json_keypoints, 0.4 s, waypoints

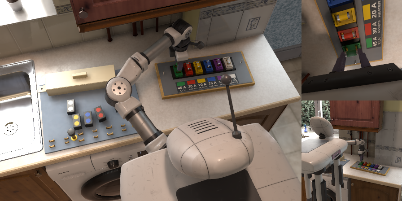R 748 -171 87, 0 -1 -100, -99 12 0, 37. Base. Camera -58 200 1252, 49 -14 -86, -30 -95 -1
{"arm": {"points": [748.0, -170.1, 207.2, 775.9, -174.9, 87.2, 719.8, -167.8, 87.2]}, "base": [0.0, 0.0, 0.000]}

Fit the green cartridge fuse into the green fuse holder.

{"arm": {"points": [747.9, -168.8, 190.2, 773.4, -173.3, 70.2, 722.1, -166.8, 70.2]}, "base": [0.1, 0.0, 0.000]}
